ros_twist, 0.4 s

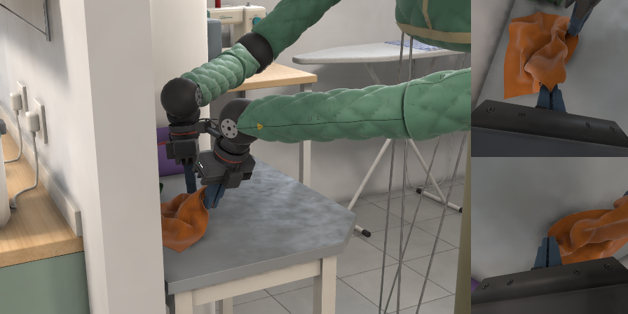R 735 42 44, -6 8 -99, 26 96 6, 2. L 724 179 65, 21 -41 -89, -95 -29 -9, 3. Base. Camera 1019 1442 560, -25 -92 -30, -96 27 -2

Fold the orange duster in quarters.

right_twist: {linear: {x: -0.015, y: 0.021, z: 0.066}, angular: {x: 0.19, y: 0.03, z: -0.57}}
right_gripper: {position: 0.001}
left_twist: {linear: {x: -0.026, y: 0.049, z: 0.057}, angular: {x: 0.15, y: -0.08, z: -0.07}}
left_gripper: {position: 0.005}
cmd_vel: {linear: {x: 0.000, y: 0.000}, angular: {z: 0.000}}
